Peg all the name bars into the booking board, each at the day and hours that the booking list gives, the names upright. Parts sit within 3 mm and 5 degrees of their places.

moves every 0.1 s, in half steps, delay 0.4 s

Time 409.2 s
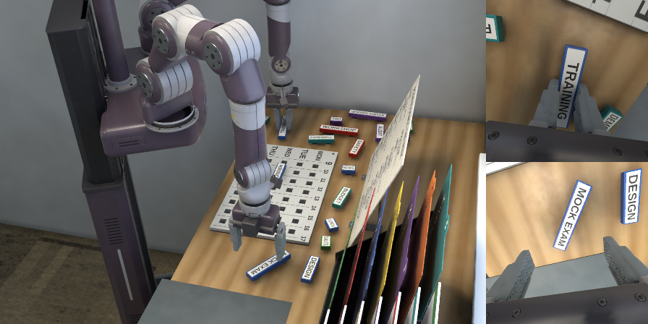C536 R489758518500600500593500463094e483633524 L511776671500600500401500517024e501649670

L502484408499586503500e491488423
L503494401499594503500e491498419
L502498399498596501500e489502420
L502500399497596499500e486504423
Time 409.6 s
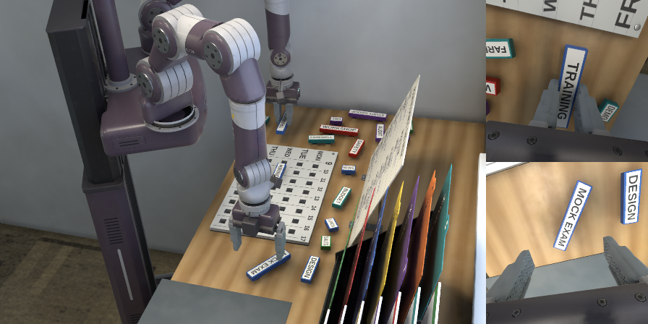C536 R489758518500600500593500463094e483633524 L511766663501600500408501540024e498640661

L502500399498596501500e483508427
L502498399498596501500
L505498400498596501500
L505498400498594501500
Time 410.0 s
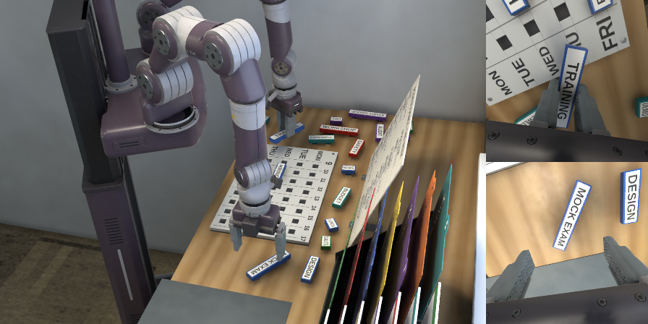C536 R489758518500600500593500463094e483633524 L512765644500600501446500584024e497640648

L503500401498596501500
L505500400497596499500
L503500401497596499500
L502498399498596501500
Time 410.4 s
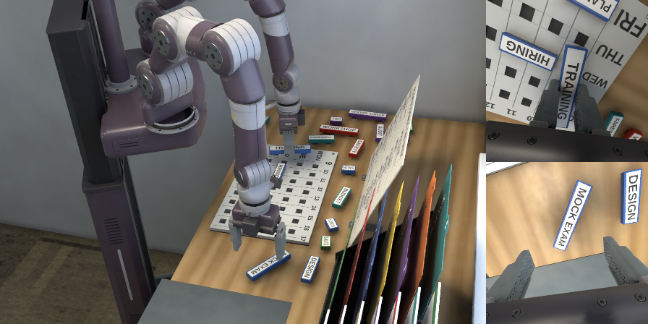C536 R489758518500600500593500463094e483633524 L513765623500600500514500599024e493642633

L503498401498596501500
L505498400498594501500
L504500403497592499500
L503508416497582499500
